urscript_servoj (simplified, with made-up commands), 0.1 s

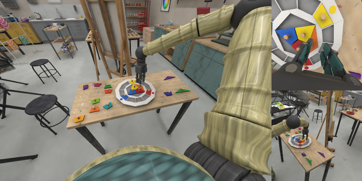R joints 140 40 28 109 -58 -60 10, 702 -294 880, -1 0 -100, 50 -87 0, 36. Torso joints 495. Base. Head -21 43. Camera 128 -30 1349, 68 -26 -68, -36 -93 0
servoj([2.4476, 0.6920, 0.4923, 1.9009, -1.0153, -1.0478, 0.1711])
rq_move(173)
set_torso([0.495])
set_base([0.000, 0.000, 0.0000])
set_head([-0.3663, 0.7510])

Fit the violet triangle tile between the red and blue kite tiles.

servoj([2.4542, 0.7514, 0.4887, 1.8756, -1.0433, -1.0947, -0.0019])
set_head([-0.3645, 0.7512])
